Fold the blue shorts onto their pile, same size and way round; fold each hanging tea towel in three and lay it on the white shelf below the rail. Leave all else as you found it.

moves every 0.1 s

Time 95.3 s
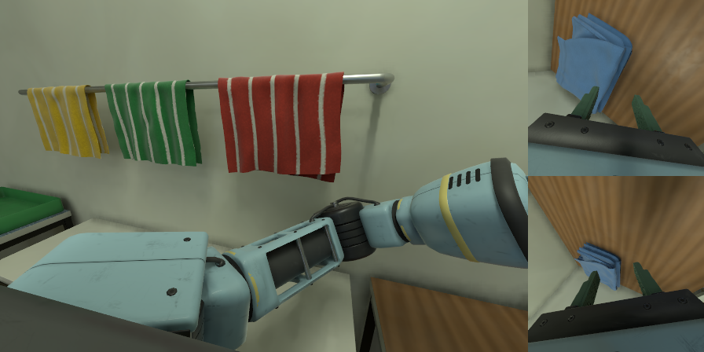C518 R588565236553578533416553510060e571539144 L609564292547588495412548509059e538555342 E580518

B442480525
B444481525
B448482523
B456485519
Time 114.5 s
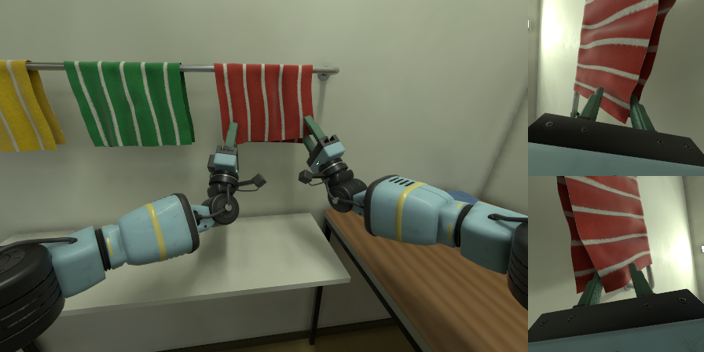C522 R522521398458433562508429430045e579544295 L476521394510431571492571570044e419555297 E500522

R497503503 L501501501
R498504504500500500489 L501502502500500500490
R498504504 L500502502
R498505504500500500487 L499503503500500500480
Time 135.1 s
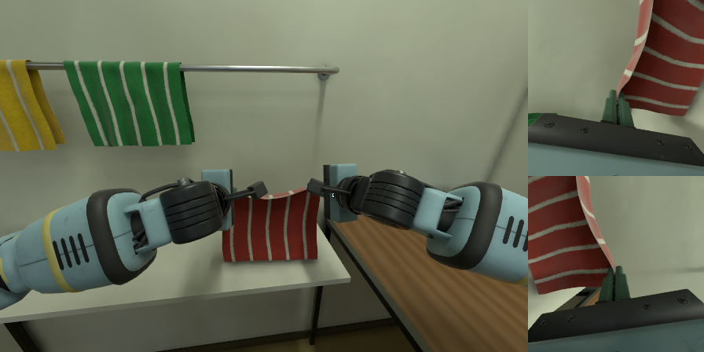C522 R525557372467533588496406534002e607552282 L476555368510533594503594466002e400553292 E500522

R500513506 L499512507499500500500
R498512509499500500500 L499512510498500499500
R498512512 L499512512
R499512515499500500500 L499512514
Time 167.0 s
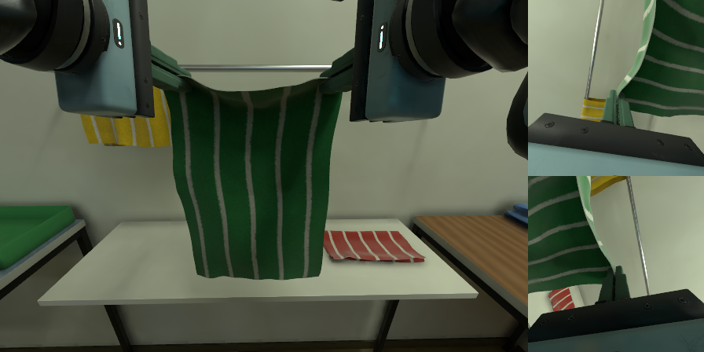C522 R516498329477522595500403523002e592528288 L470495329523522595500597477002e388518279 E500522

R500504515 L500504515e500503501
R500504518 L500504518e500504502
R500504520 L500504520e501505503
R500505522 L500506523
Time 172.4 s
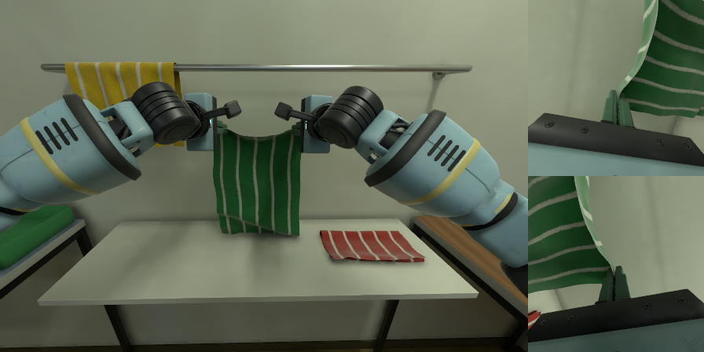C522 R516524387477525594500403526002e582546294 L470521388523525594500597475002e402536291 E500522

R501514483 L500514483
R500515483 L500515483
R500515484499500499500 L500515484499500500500
R499516485 L500516484
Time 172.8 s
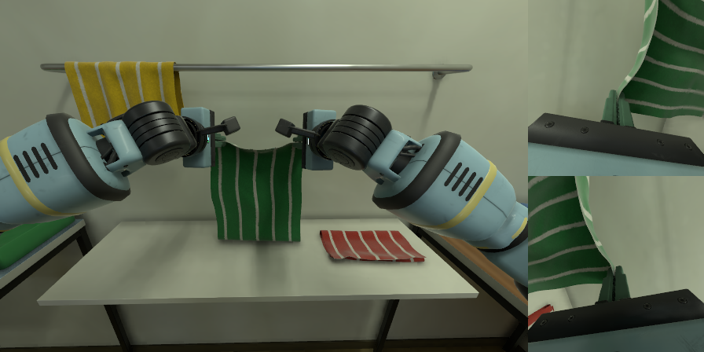C522 R516530380477525594500403526002e587551293 L470527381523525594500597474002e396540290 E500522

R500517484499500500500 L500518483499500500500
R500520483 L500518483498500500500
R500520483498500500500 L501519483
R500519483 L500519483498500500500
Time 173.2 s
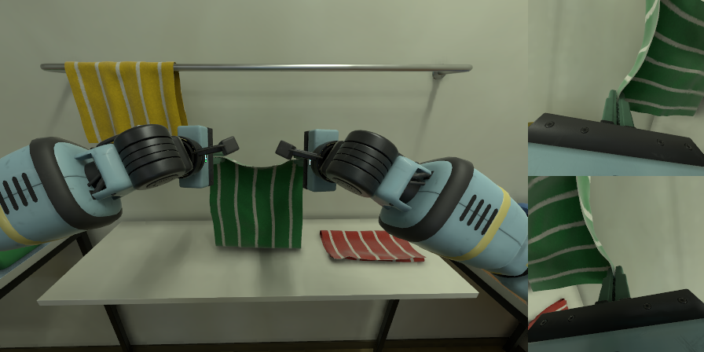C522 R516538372477527594500404527002e591557291 L470535373523527594500596473002e392544288 E500522

R500518484498500500500e509507495 L500519483
R500518485498500500500 L500517485498500500500
R500515487498500500500 L500515487
R500514490 L500514489498500500500
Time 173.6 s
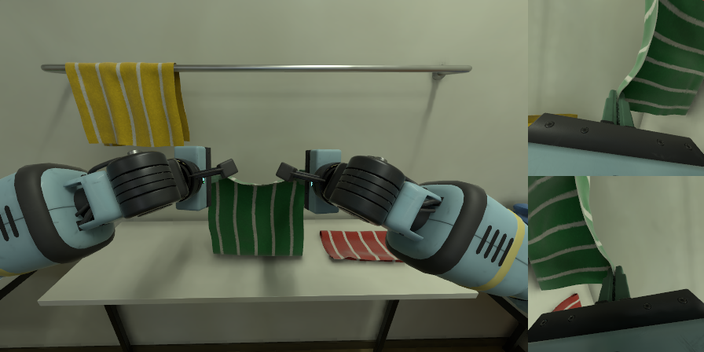C522 R516546366477529593500405530002e594561289 L470543367523529593500595470002e389548286 E500522

R500509493499500500500 L500509493
R500506495499500500500 L500506496
R500503498 L500503497
L500501499
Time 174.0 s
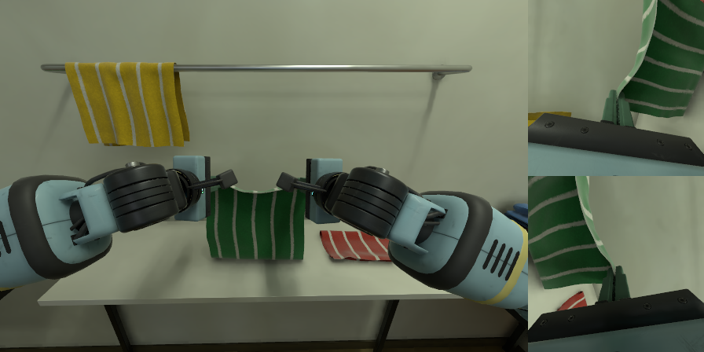C522 R516549363477530593500405531002e595562288 L470546364523530593500595469002e388549286 E500522

hold
hold
hold
hold
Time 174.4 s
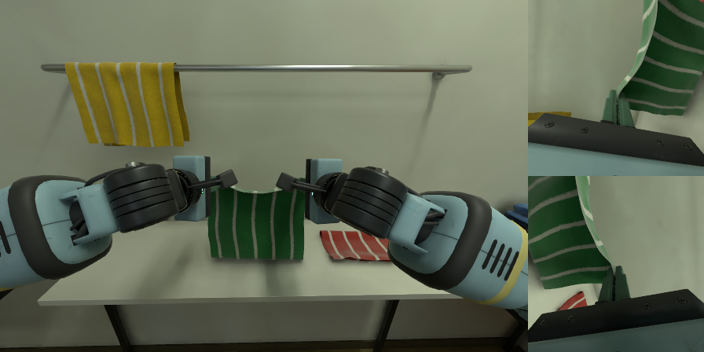C522 R516549363477530593500405531002e595562288 L470546364523530593500595469002e388549286 E500522

hold
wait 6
R500504500 L500504500
R500509500499500500500 L500509500499500500500
R500515500498500500500 L500516500498500500500
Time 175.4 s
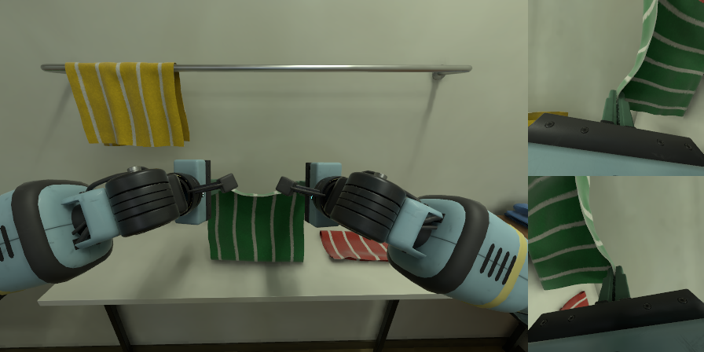C522 R516552363477531592500405532002e595563288 L470548364523531592500595468002e388550286 E500522

R500518499498500500500 L500520500498500500500e499506499
R500520499498500500500 L500521501498500500500e499506499
R500519500 L500519501
R500517503498500500500 L500517502498500500500
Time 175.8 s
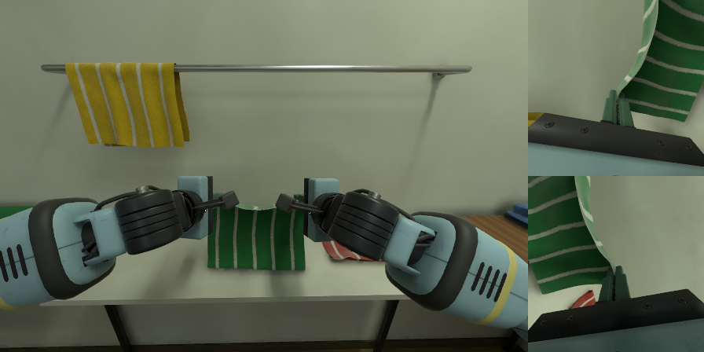C522 R516560363477533592500406534002e596567287 L470557365523533592500594466002e387554285 E500522

R501513505 L500514505
R500511509 L500512509
R500512512499500500500 L500512512499500500500
R500511515 L500511515
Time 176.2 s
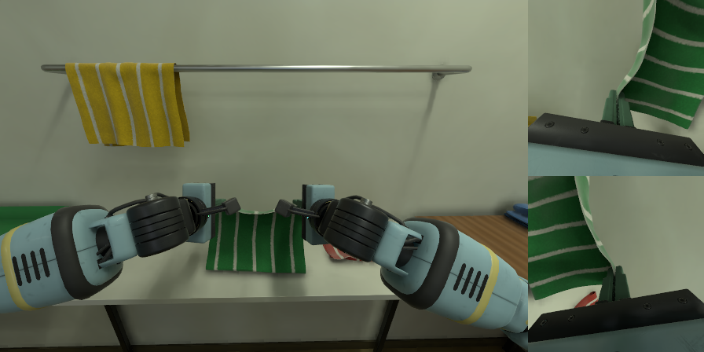C522 R516566368477535591500407536002e595570287 L470563369522535591500593464002e389556286 E500522

R500510517499500500500 L500510517499500500500
R500510518 L500510518
R500509519499500500500 L500510518499500500500
R500509518 L500509518
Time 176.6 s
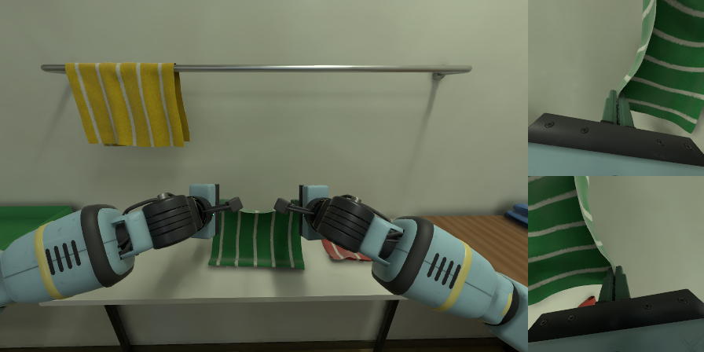C522 R516570376478536591500407537002e592571288 L470567377522536591500593463002e392558287 E500522

R500508517499500500500 L500508517499500500500
R500509517e494497504 L500508516
R500508517499500500500 L500508516499500500500e507499504
R500508518498500500500 L500509518498500500500e508498504
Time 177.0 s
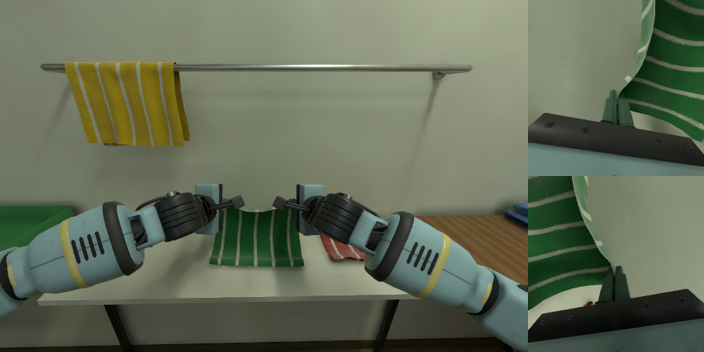C522 R516573383478537590500408538002e589570289 L470570385522537590500592462002e395559289 E500522

R500508519 L500508519e511499505
R500509519499500500500 L500509519499500500500
R500508519499500500500 L500509520498500500500
R501508519498500500500 L500508519
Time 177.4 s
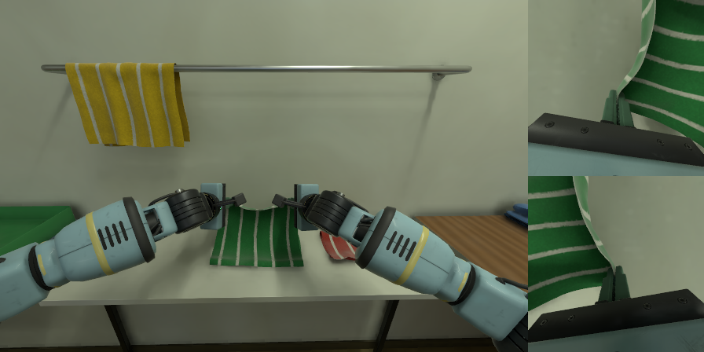C522 R516577392478539589500408540002e585570291 L470575394522540589500591459002e401559292 E500522

R500507517 L500507517499500500500
R500505515499500500500 L500506514499500500500
R500504512 L500505512499500500500
R500503509 L500503509
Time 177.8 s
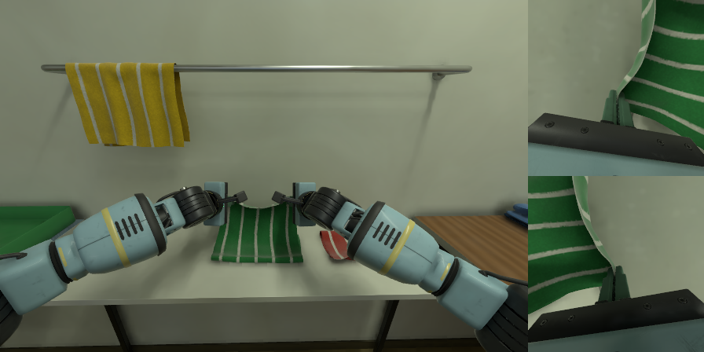C522 R516580398478541589500409542002e580568293 L470577400523541588500591458002e406559294 E500522

R500502506499500500500 L500502506
hold
hold
L500500500
R500501500
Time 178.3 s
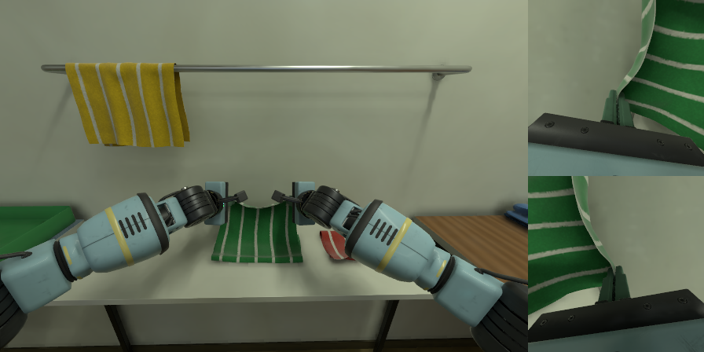C522 R516580399478541588500409542002e578568293 L470577401522541589500591458002e407559294 E500522

hold
hold
hold
R501502501 L500503501499500500500
R501505501499501500500 L501506502498501500500
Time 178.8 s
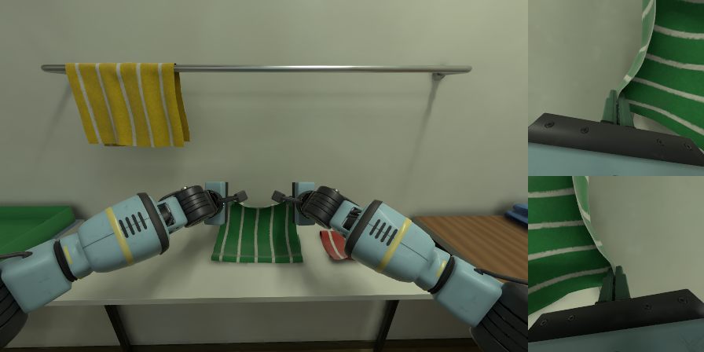C522 R516581400478541588500409542002e578568293 L470578401523541588500591458002e407559294 E500522

R502509502498501500500 L502509503498501500500
R502511502497501499500 L502511504498501499500
R502512502497500499500 L502512503497500499500
R502512502497500500500 L502512502497500500500
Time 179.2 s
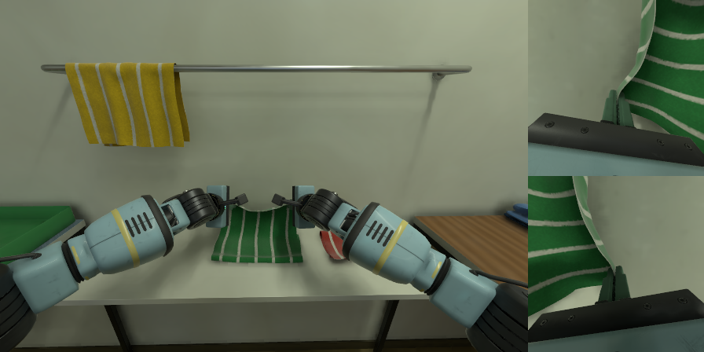C522 R517585400479545587500411546002e577569293 L471582402524544587500589455002e409561295 E500522

R501511499497500500500 L502511500497500500500
R500510496497501500500 L500510497497500500500
R500510493497501500500 L499510493497500500500
R500510491497500500500 L499511490496500500500
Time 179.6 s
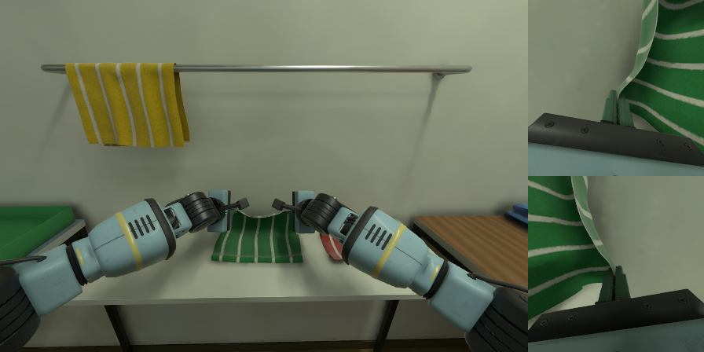C522 R517590399480549585500413550002e577570293 L471587401524548584500587451002e410562294 E500522

R500511489496499500500 L499511488496500500500
R500511487496500500500 L500510486496501500500
R499510486497500500500 L499509486496500500500e490500497
R499509485497500500500 L499509486497500500500e490498497
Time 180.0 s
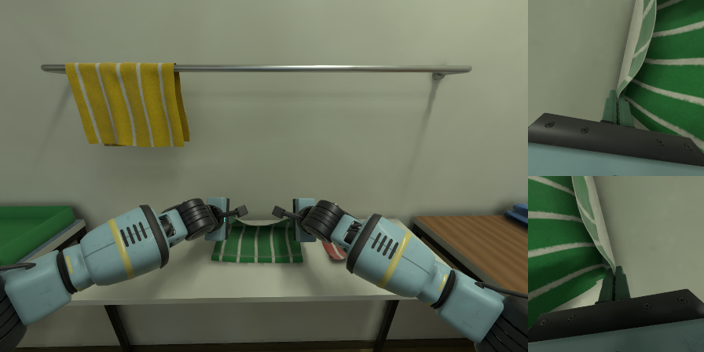C522 R517594393479553582500416554002e580573292 L471591395524553582500584446002e406563293 E500522

R499509486496500500500 L500509486497500500500e492501497
R500508487496500500500 L499508486497500500500
R499509487497500500500 L500508487497500500500
R499508486498500500500 L499508487497500500500
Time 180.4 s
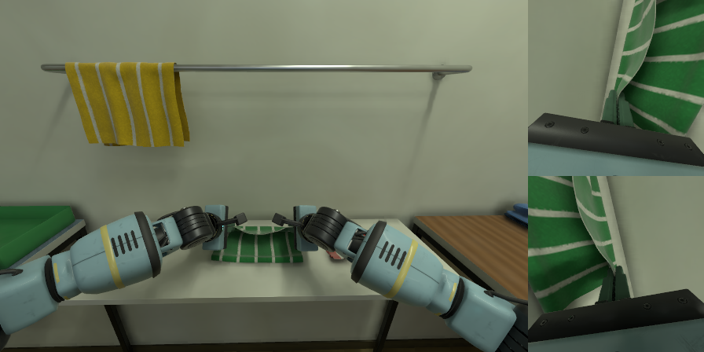C522 R517597388479556580500418558002e583575290 L470595390524555580500582443002e402564292 E500522

R499508486497500500500 L499508485497500500500
R500509485497500500500 L499508484497500500500
R499508484497500500500 L499508485497500500500
R499507485 L500507485497500500500
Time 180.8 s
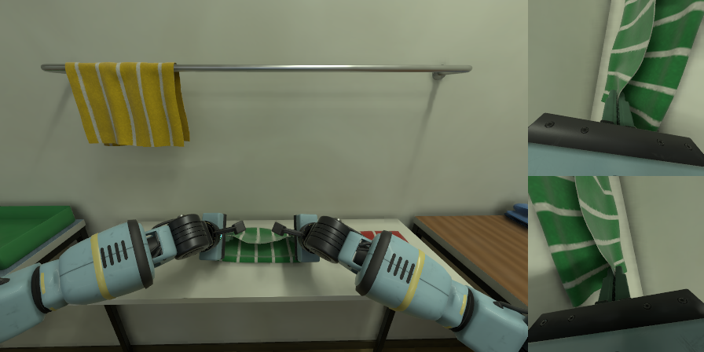C522 R516601380479560578500421561002e586577288 L470599383524559577500579439002e398565290 E500522

R499507486498500500500 L500506485
R500507486497500499500e507500497 L499506486498500500500
R499506488 L499506488498500500500
R499504490498500500500 L500505490498500500500
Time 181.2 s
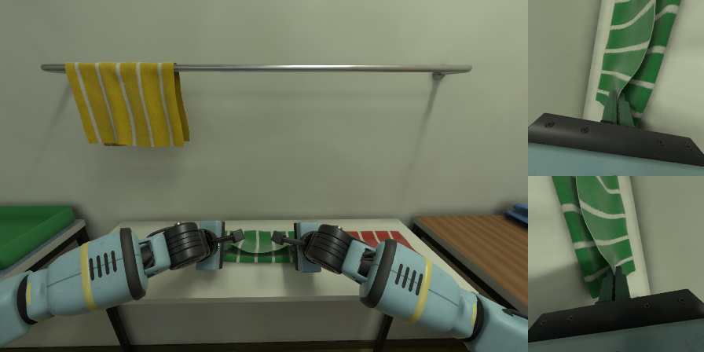C522 R516604374480562576500423563002e589578287 L470601377524561575500578437002e395566288 E500522

R500504493 L500504493
R500501496 L500502495
R500501498
hold
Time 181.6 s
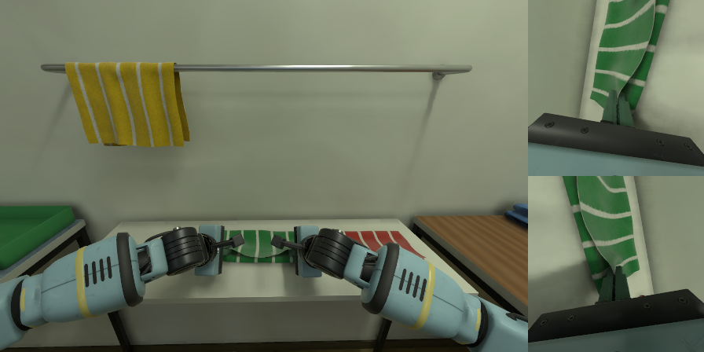C522 R516605372480563575500423564002e589579286 L470602374524562575500577436002e394567287 E500522

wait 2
L500500500
hold
R500500498 L500500498
R500499496 L500500495
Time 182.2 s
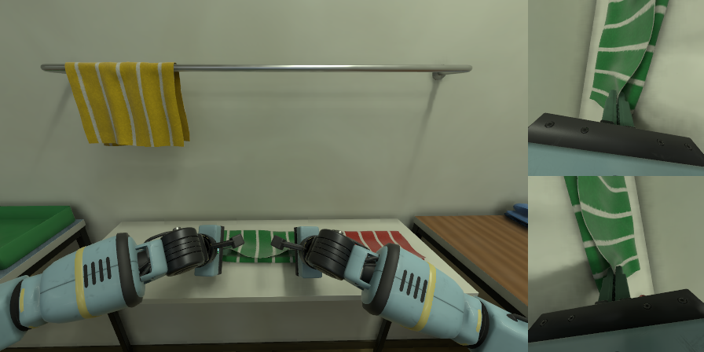C522 R516605372480563575500423564002e590579286 L470602374524562575500577436002e394567287 E500522

R500499495 L500499494
R500499495 L500499495
R500500497
hold
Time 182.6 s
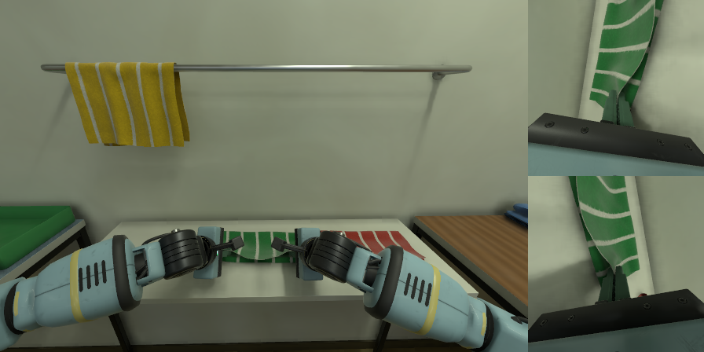C522 R516605370480563575500423564002e591579286 L470602372524562575500577436002e393567287 E500522

hold
R500499500500499500515 L500499501500500500515
R500498501500499500522 L500498501500500500522
R500497502500500500500 L500497502
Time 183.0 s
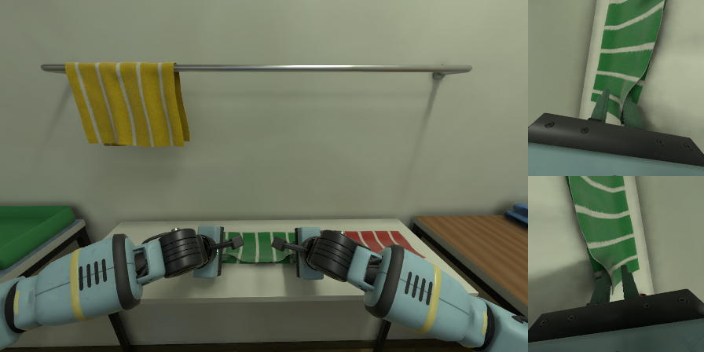C522 R516604370479563575500423564024e591579286 L470602372524562575500577436024e393567287 E500522

R499497502 L500497502
hold
R500498499 L500498499
R500497497 L500498497
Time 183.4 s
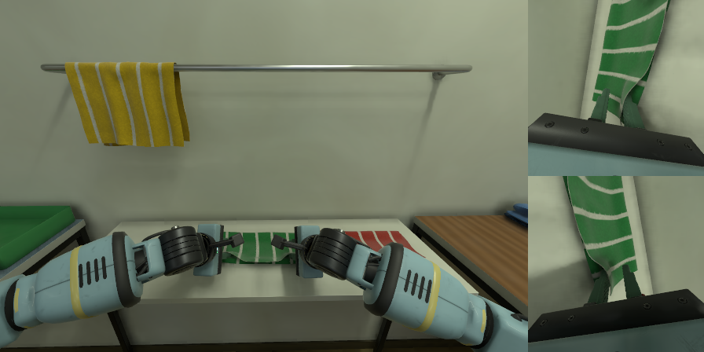C522 R516603370479563575500423564024e590578286 L470600372524562575500577436024e393567287 E500522

R500497495 L500497495
R501496493501500500500 L500496493
R501496491 L500495491501500500500
R500495489501500500500 L500494489e493496497
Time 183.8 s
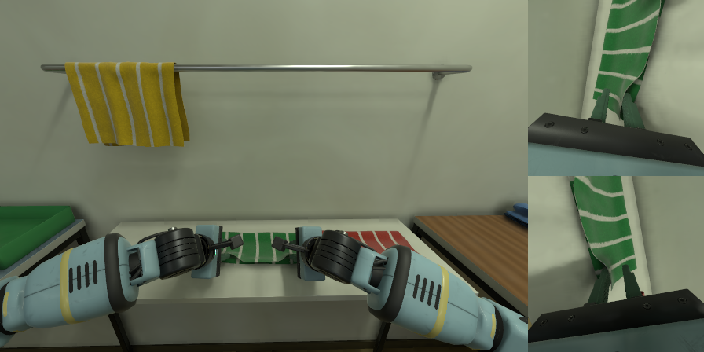C522 R516601367479562576500423563024e592578285 L470599369524561575500577437024e392566286 E500522

R500494488501500500500 L500494488501500500500e493495497
R500493488501500500500 L500493488502500500500
R500492488502500500503 L500492488502500500503
R500489487504500500500 L500489487503500500500
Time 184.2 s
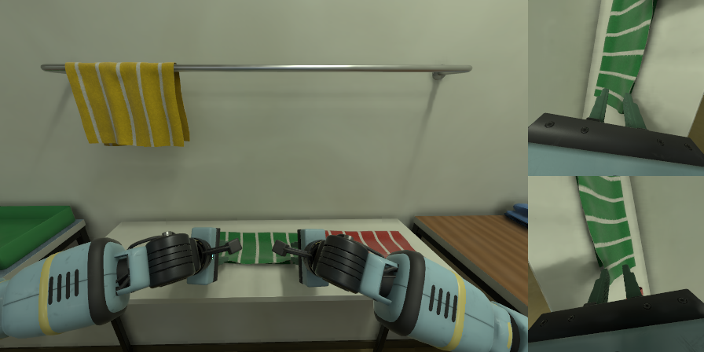C522 R516598361479560578500421561027e594578284 L470595363524559577500579439027e389565285 E500522

R500485486505500500506 L500485486505500500503
R500481485507500500500 L500481485507500500500
R500478485509500500503 L500477485509500500503
R500477485510500500500e506495498 L500477486510500500500
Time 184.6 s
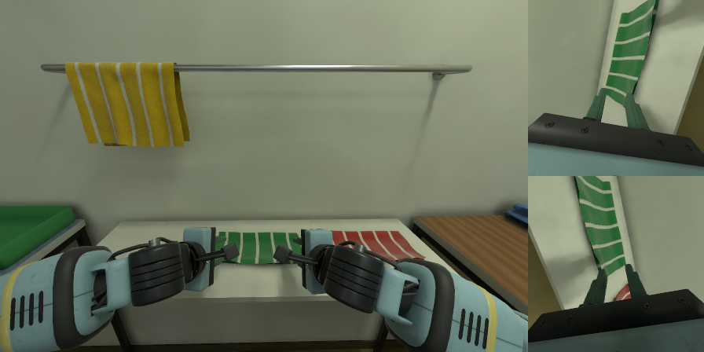C522 R516589355479550584500414551033e598578282 L470586357524550583500586449033e385564283 E500522

R499478487509500500503 L500478488510500500503
R500484490507500500500 L500483491507500500500
R500489494505500500500 L500489494505500500500
R500495497 L500495497
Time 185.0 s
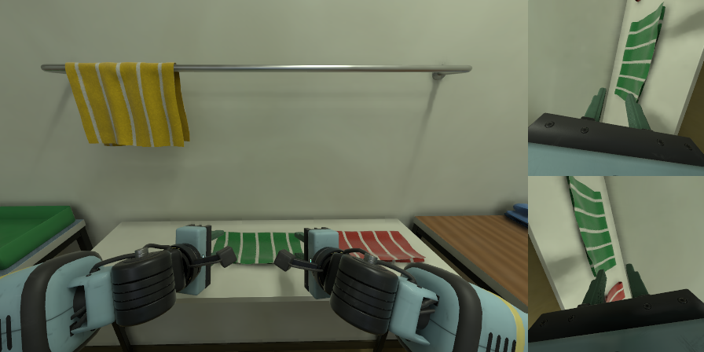C522 R516582351479542588500410543036e600577282 L470580353524541588500591458036e383564281 E500522

R500498499501500500500 L500499499
hold
hold
Le500496501
Le500487502
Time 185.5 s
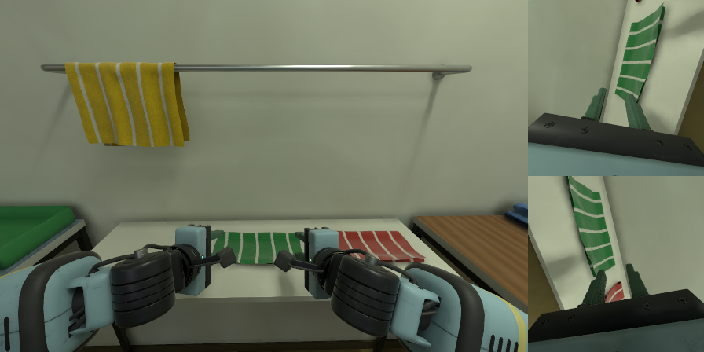C522 R516582351479541589500409542036e600577282 L470579353524541588500591458036e383563281 E500522

Le498480502
L500500500e499477502
Le500477502
Le501476502
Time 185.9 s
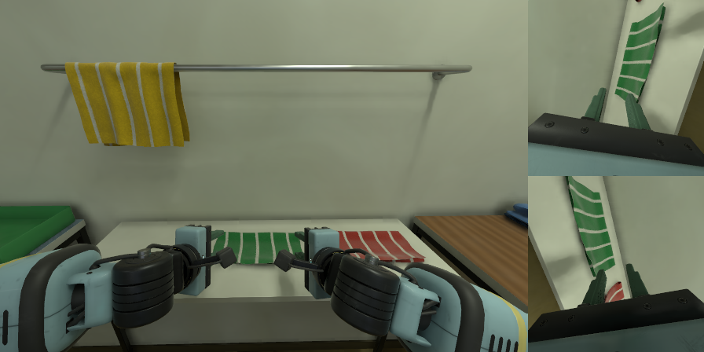C522 R516582351479541589500409542036e600577282 L470579353524541588500591458036e383554282 E500522

Le500479501
hold
hold
hold
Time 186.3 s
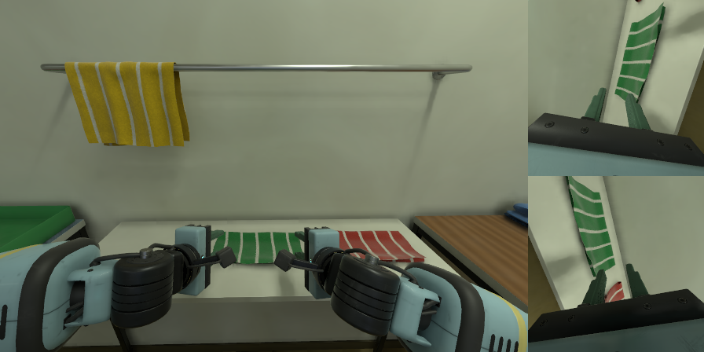C522 R516582351479541589500409542036e600577282 L470579353524541588500591458036e383549282 E500522

L500500500
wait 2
B500502500
B500507500
B500512500
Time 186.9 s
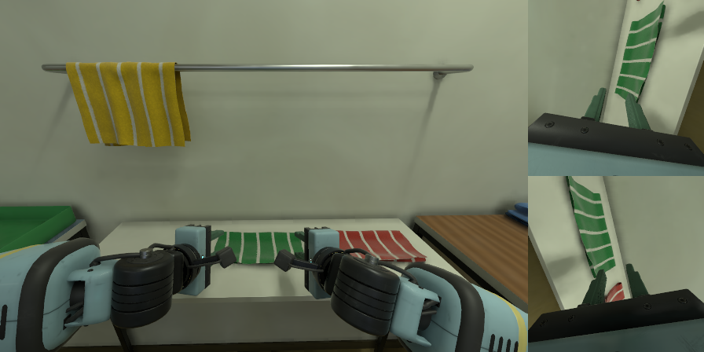C522 R516582351479541589500409542036e600577282 L469579353524541588500591458036e383549282 E500522

R498500500 B500517500
B500521500
B500525500
B500528501
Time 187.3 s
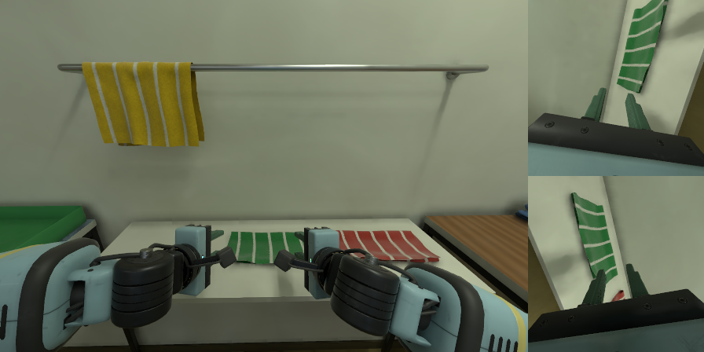C522 R516582351479541589500409542036e601577282 L470579353524541588500591458036e384549282 E500522

B500531501
B500533500
B500535500
B500536501
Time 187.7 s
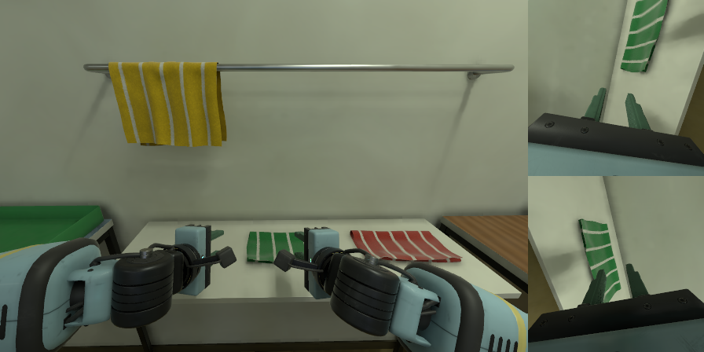C522 R516582351479541589500409542036e602577282 L470579353524541588500591458036e385549282 E500522

B500537501
B500536500
B500535500
B500533500
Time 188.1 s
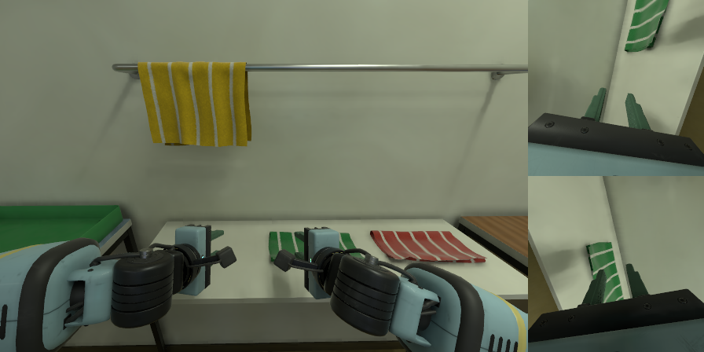C522 R516582351479541589500409542036e601577282 L470579353524541588500591458036e385549282 E500522

B500531500
B500529501
B500526501
B500521500
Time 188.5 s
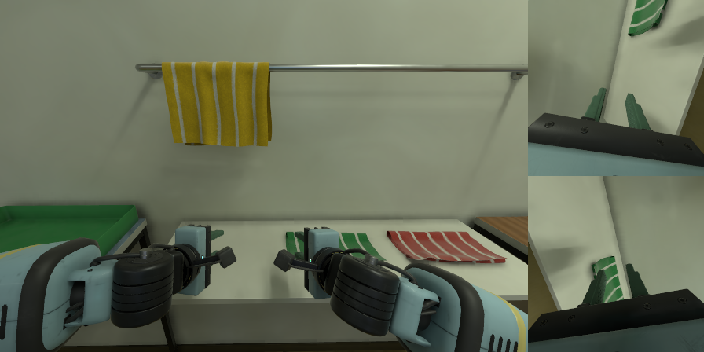C522 R516582351479541589500409542036e601577282 L470580353524541588500591458036e385549282 E500522

B500517500
B500512500
B500508500
hold
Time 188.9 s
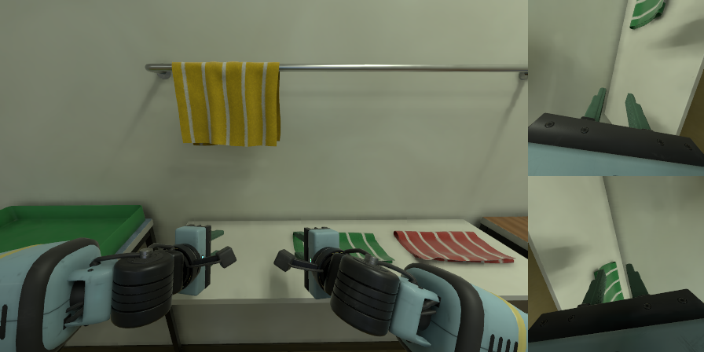C522 R516582351479541589500409542036e600577282 L470579353524541588500591458036e383549282 E500522

hold
hold
R500499501501500500500 L500499501501500500500
R498497502503500500500 L498497502503500500500
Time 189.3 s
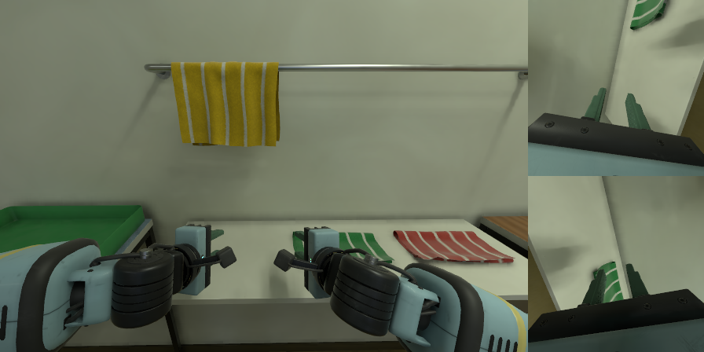C522 R516582351479540589500409541036e600577282 L470579353524540589500591459036e383549282 E500522

R497495504505500500500 L497495504505500500500
R496493507507500500500 L496492506507501500500
R495490509509500500500 L495489509509501500500
R494488510511500500503 L493488510511500500503
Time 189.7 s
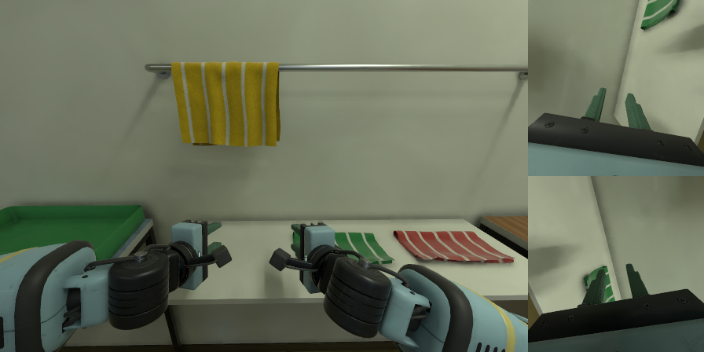C522 R514578354479529593500405530036e598578282 L468575356525529592500595470036e382550281 E500522

R493486511513500500500 L492486511512500500500
R492485512514500500500 L492484512514501500500
R492483514515500500500 L492482514516501500500
R491482515516500500500 L491481514516501500500e496508496
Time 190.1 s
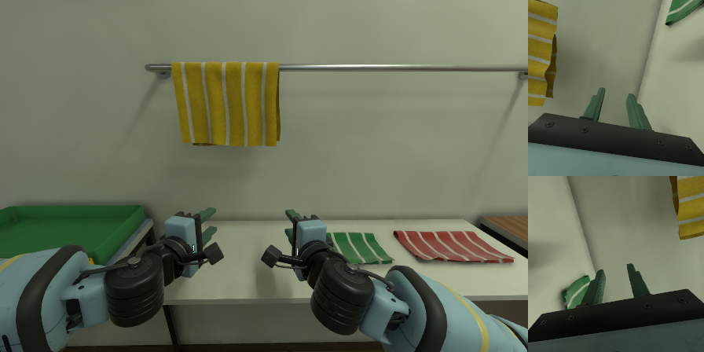C522 R510571360479509597500400509039e595580283 L464568362526509596499600491039e380554280 E500522

R491481515517500500500 L490480515517501500500e497506497
R491481514518500500500 L490479515518501500500
R490481514519500500500e487505504 L491480514518501500500
R490480515519500500503e485503505 L490479513519501500503
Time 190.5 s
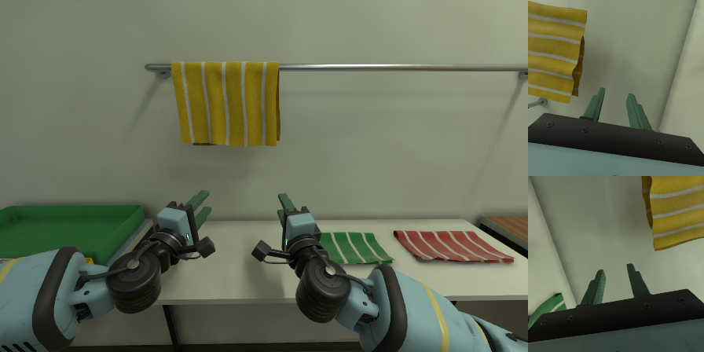C522 R506562367479482596500402481039e589582285 L460558368527483595499598518039e378557278 E500522

R490480514518500500500e483503505 L490479513519501500500
R491481513518500500500 L490479514518501500500
R491482513517500500500 L491480513517501500500
R491483512516500500500 L491481511517501500500
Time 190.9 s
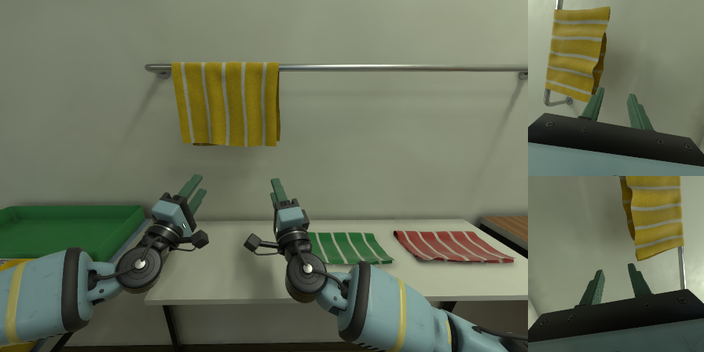C522 R501554373479457588500410456042e582584287 L455550374529458586500590544042e380562279 E500522

R491483511516500500500 L491482511516501500500
R492485510515500500500 L492484510515501501500
R493486509513500500500 L493485508514501501500
R494488508512500500500 L493487507512501500500
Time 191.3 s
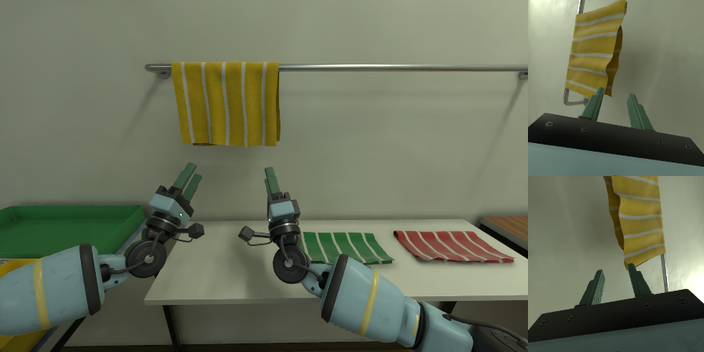C522 R498548377479439577500422438042e573583290 L452543378530441575500578562042e383565281 E500522

R495490507510500500500 L495490506510500499500e509498507
R496492505508500500500 L496492505508500500500
R498495503505500500500 L497493504505500500500
R498496502503500500500 L498496502503500500500
